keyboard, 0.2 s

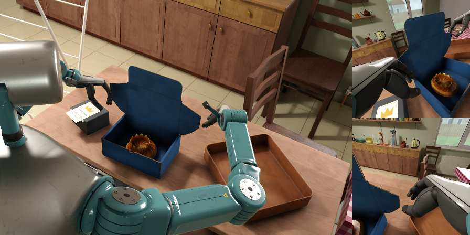R 184 816 948, -48 81 34, 58 0 82, 26, tips 15 26 124, 21 67 125, 4 68 125. L -197 841 1040, 41 87 -27, -66 9 -74, 26, tips 15 -26 125, 21 -68 126, 4 -67 126. Base. Camera 1778, 6 65 76, 100 -9 0

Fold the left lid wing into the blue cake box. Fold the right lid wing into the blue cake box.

L> a17 r5 w16 k4 q6 l3
